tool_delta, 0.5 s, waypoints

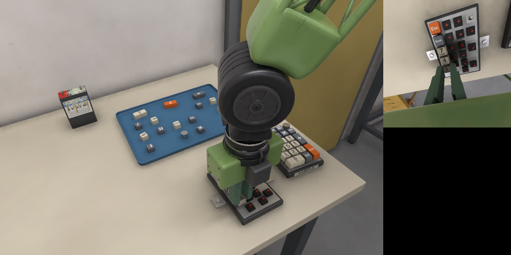R 66 425 294, 0 100 0, 89 0 46, 14. Base. Camera 452, -3 65 76, 100 5 0

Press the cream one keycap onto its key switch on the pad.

R500500523500500500486 B500500500
